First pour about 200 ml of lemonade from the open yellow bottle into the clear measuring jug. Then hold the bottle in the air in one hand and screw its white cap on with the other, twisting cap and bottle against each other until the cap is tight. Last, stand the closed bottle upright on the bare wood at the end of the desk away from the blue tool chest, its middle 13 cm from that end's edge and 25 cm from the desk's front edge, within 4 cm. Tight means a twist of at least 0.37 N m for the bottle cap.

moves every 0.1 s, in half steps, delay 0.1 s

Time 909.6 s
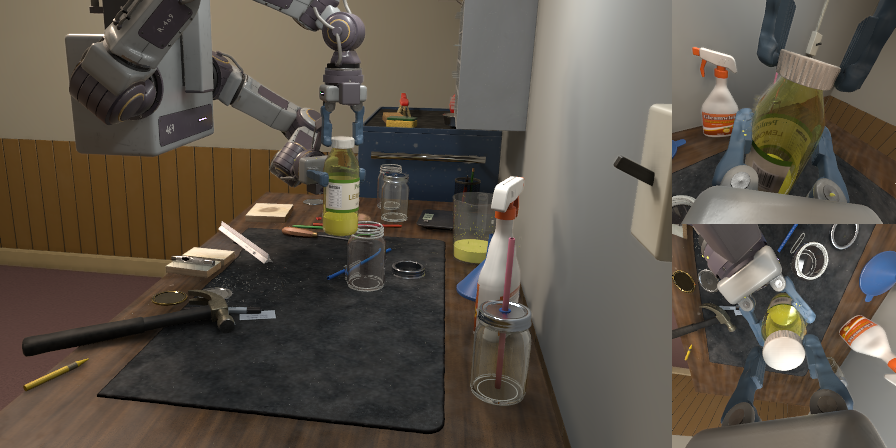C516 R505543522500600500595500530041e454470494 L507558520555500417417499445064e485551624

L504500500
hold
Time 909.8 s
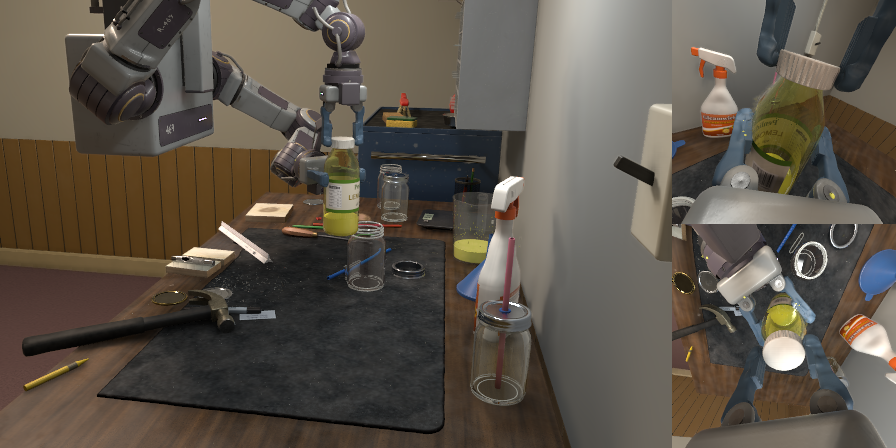C516 R505543522500600500595500530041e454471494 L507558519555500416416500445064e484551625

hold
hold
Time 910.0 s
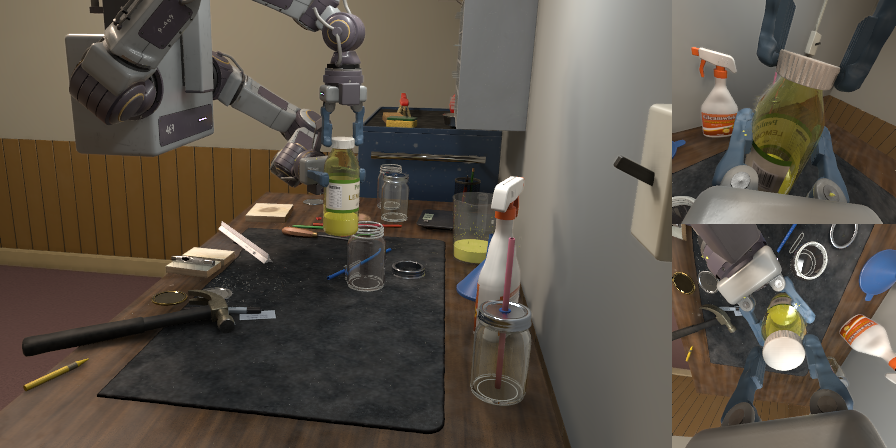C516 R505543522500600500595500530041e454471494 L507558520555500416416500445063e484552625

R500498500500504500500
R500498500500502500500 L505500497502492499510
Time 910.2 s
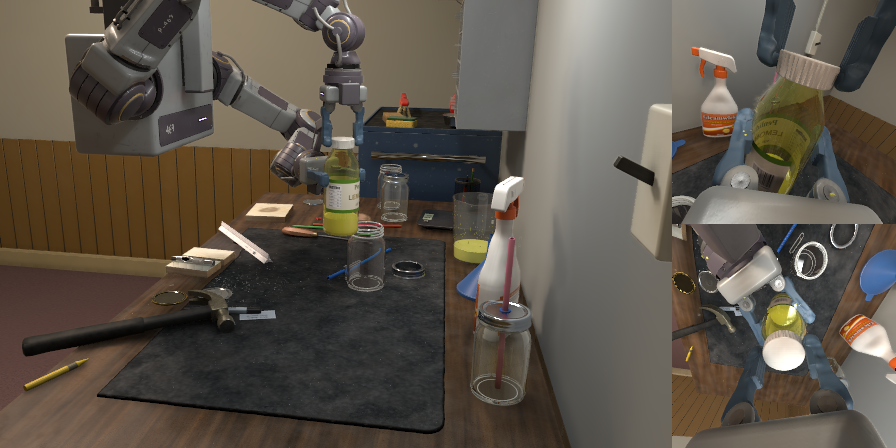C516 R505543522500600500595500530041e454471494 L507558520555500416416499445063e484552625

R500498500500502500500
L503500498
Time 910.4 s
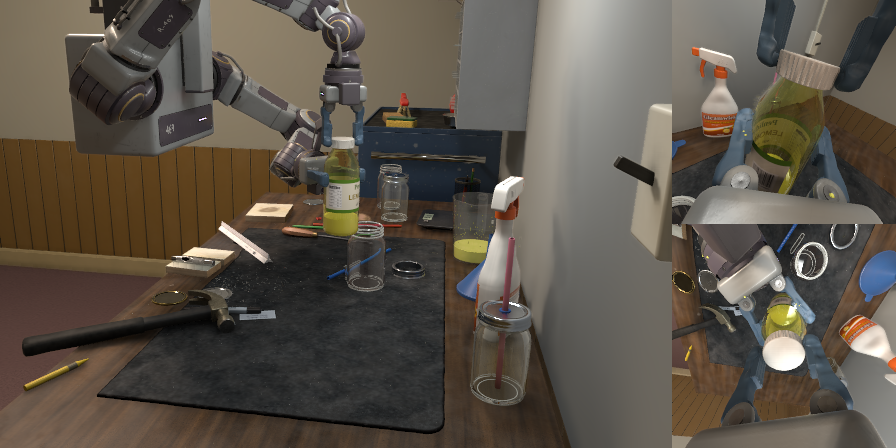C516 R505543522500600500595500531041e454470494 L507558520555500416416500445064e484552625

hold
hold
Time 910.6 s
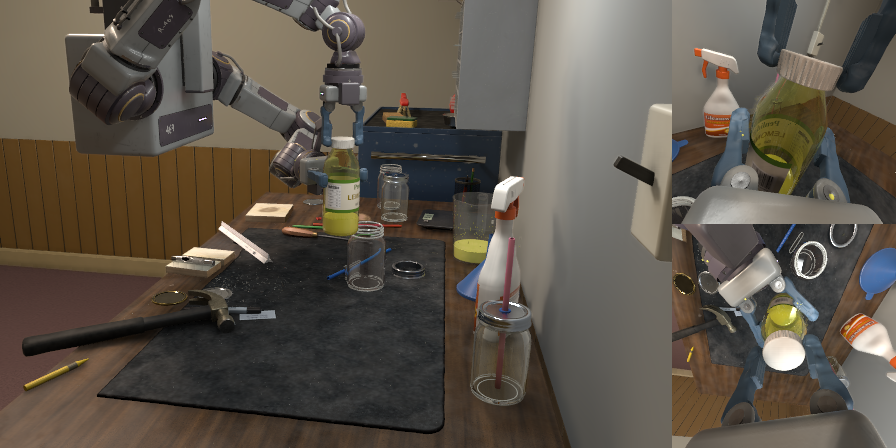C516 R505543522500600500596500529041e454471494 L507558519557500418418500443072e484552624

R506500494
R512500485
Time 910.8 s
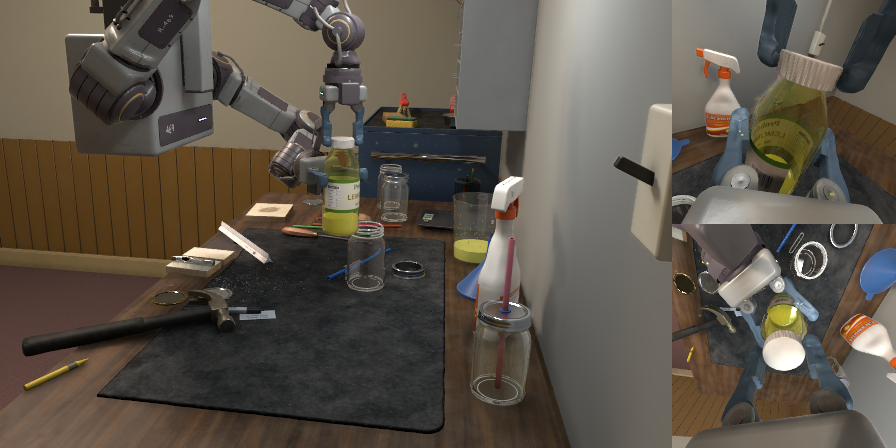C516 R505543522500600500596500529041e454471494 L507558519557500418418500443072e484552623

R520500468
R527500452
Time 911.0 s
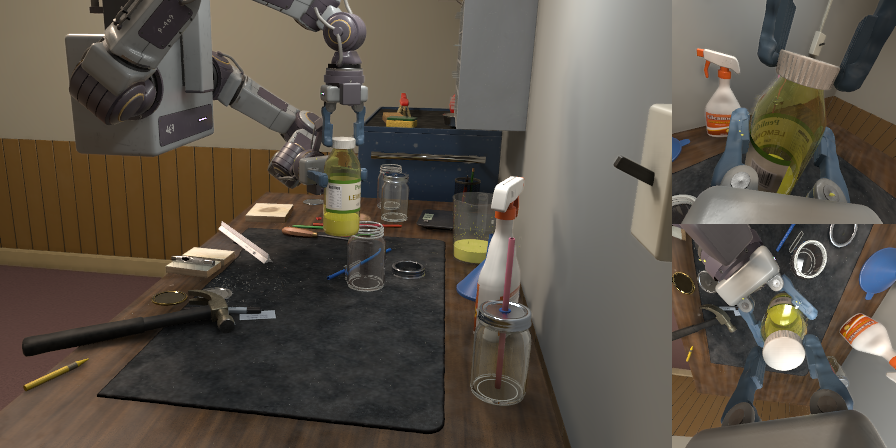C516 R506543521500600500596500529041e454471494 L507558519558500418418500442072e484552623

R525506432
R517510415
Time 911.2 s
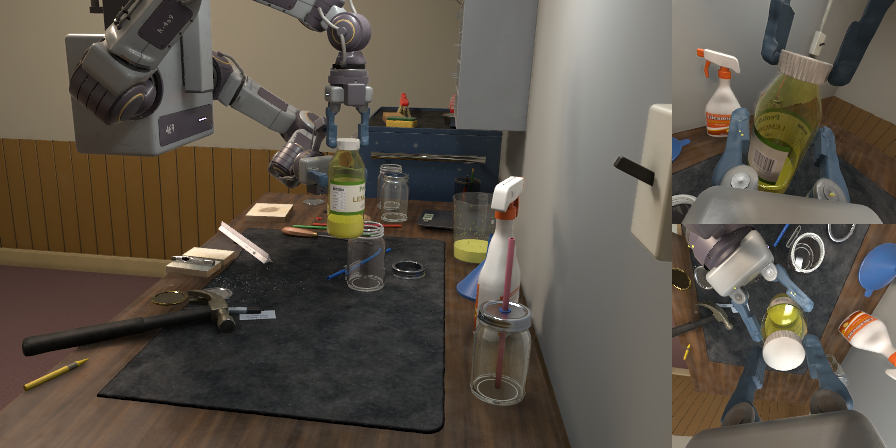C516 R508543517500600500596500530041e454471494 L507558519558500418418500442072e484552623

R496518401
R478526391
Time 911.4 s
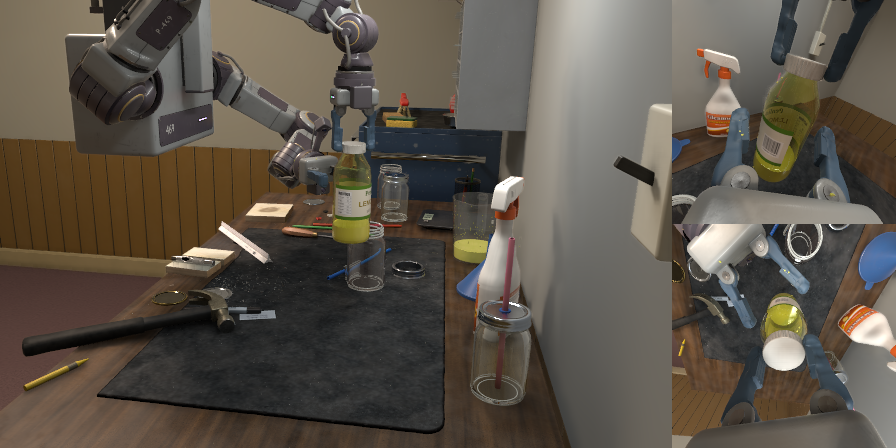C516 R510544511500600500596500530041e455472491 L507558519558500418418500442072e484553623

R462532384
R455534381
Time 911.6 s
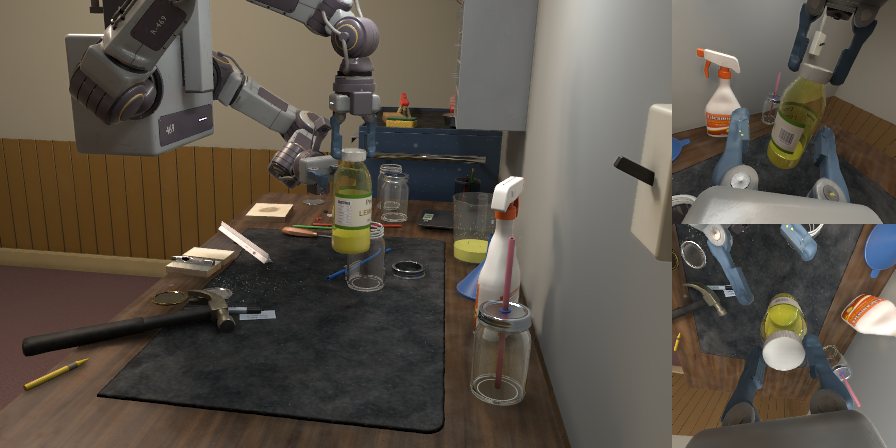C516 R509546501500600500596500530041e453472486 L507558519558500418418500442072e484552623

R450536380e460510421
R449536378
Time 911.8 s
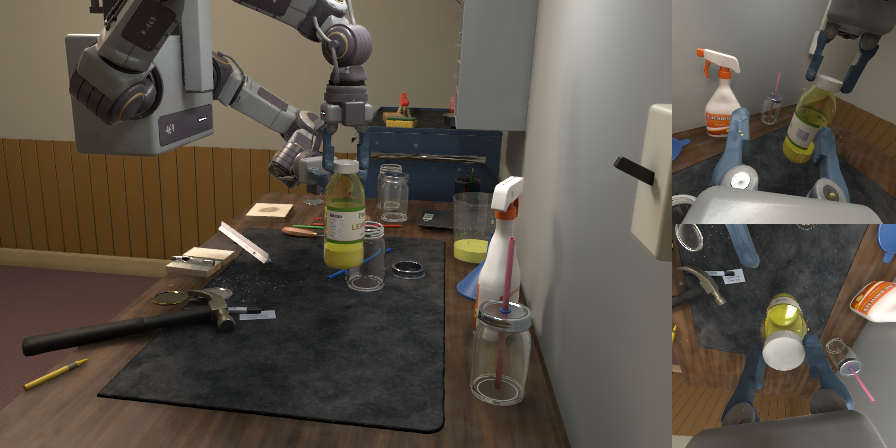C516 R504550489500600500595499530041e448473475 L507558519558500418418500442072e484552623

R447536380
R448536381
